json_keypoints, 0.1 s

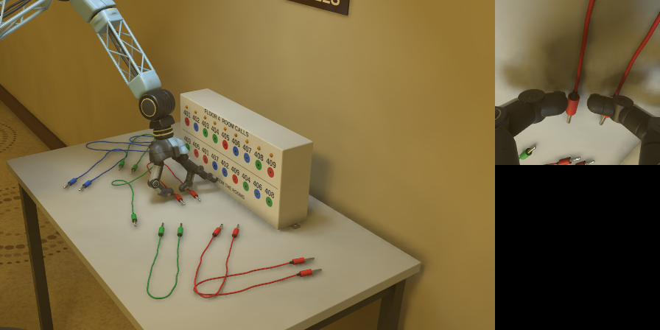R 665 -51 17, 10 -27 -96, 98 19 5, 20, tips 0 -23 158, 30 124 157, 0 21 160, -30 122 160. Base. Camera 137 -1589 888, 40 81 -43, 90 -43 3
{"arm": {"points": [652.5, -19.3, 131.7, 645.3, -55.1, 15.7, 684.8, -47.4, 17.8], "thumb": [0.0, -22.8, 157.7], "index": [30.3, 124.5, 157.0], "middle": [0.0, 20.8, 159.9], "ring": [-30.3, 121.7, 159.7]}, "base": [0.0, 0.0, 0.000]}

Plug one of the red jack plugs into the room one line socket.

{"arm": {"points": [652.2, -19.3, 116.6, 645.6, -54.9, 0.4, 684.9, -47.2, 2.8], "thumb": [0.0, -22.5, 157.6], "index": [30.3, 124.4, 156.9], "middle": [0.0, 20.9, 160.1], "ring": [-30.3, 125.9, 155.5]}, "base": [0.1, 0.0, 0.000]}
